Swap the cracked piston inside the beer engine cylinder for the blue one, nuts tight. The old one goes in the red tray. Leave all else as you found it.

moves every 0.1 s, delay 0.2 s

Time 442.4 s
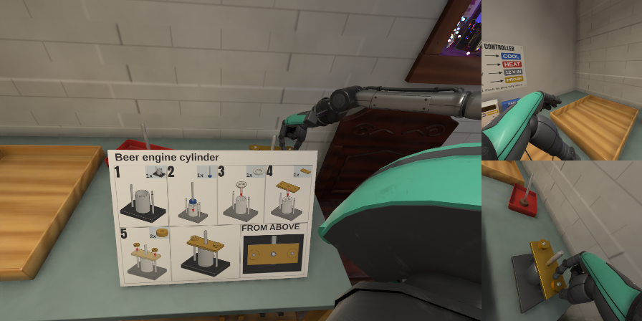C541 R543603386500600500435500576002t502535625i528560626m506544569r490541563l478541556e603527302 L379590269490568573587541473096t515512623i521394624m504394625r487393622l472396602e456608172 E459537

Rt513508498i493492496
Rt514509497i493491496
Rt514510497i493491496
Rt514511497
Ri497489497
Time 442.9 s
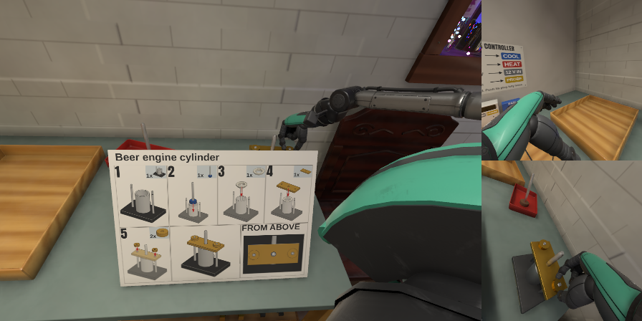C541 R543603386500600500435500576007t505532624i521563626m506544569r490541563l478541556e603527302 L379590269490568573587541473096t515512623i521394624m504394625r487393622l472396602e456608172 E459537

Rt508498500i497502500
Rt507495500i498505500
Rt505495500i499505500
Rt497497500i504502500
Rt489501500i510499500
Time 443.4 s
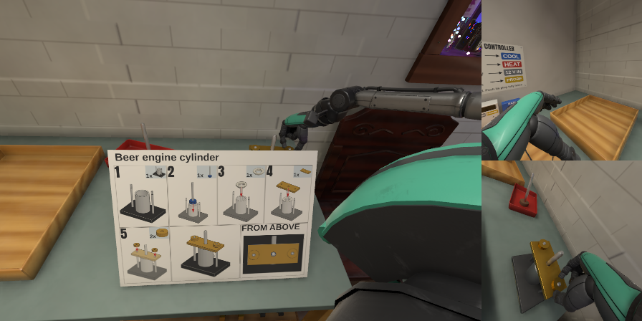C541 R543603386500600500435500576015t515526624i516569626m506544569r490541563l478541556e603527302 L379590269490568573587541473096t515512623i521394624m504394625r487393622l472396602e456608172 E459537

Rt485506500i514494500
Rt486508500i512493500
Rt495509500i505492499
Rt504511499i497489498
Rt510513499i493487497
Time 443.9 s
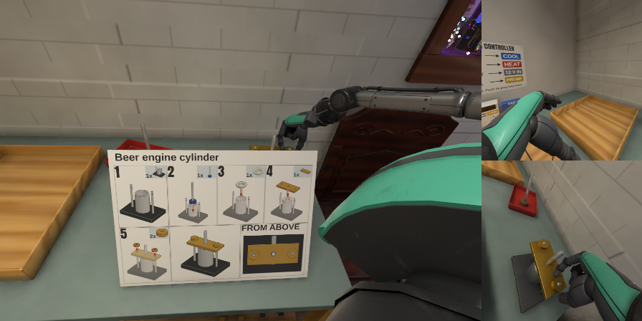C541 R543603386500600500435500576009t498530625i531564626m506544569r490541563l478541556e603527302 L379590269490568573587541473096t515512623i521394624m504394625r487393622l472396602e456608172 E459537

Rt512508499i494490497
hold
Rt512507499i495491497
Rt513508498i494491496
Rt514508498i493491496
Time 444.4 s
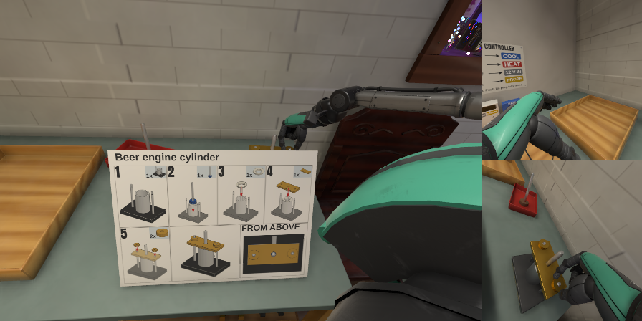C541 R543603386500600500435500576003t501535624i528560626m506544569r490541563l478541556e603527302 L379590269490568573587541473096t515512623i521394624m504394625r487393622l472396602e456608172 E459537

Rt515509497i493491496
Rt515509497i493490496
Rt515511497i494489496
Ri495488496
Rt510510498i498489497
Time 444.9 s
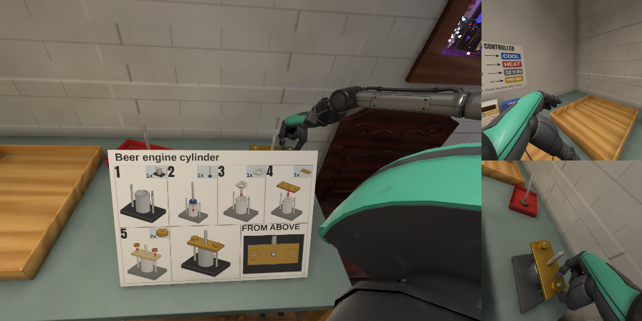C541 R543603386500600500435500576008t505532623i520564626m506544569r490541563l478541556e603528302 L379590269490568573587541473096t515512623i521394624m504394625r487393622l472396602e456608172 E459537

Rt509504499i499495498
Rt509496501i499503500
Rt509493501i499505500
hold
hold
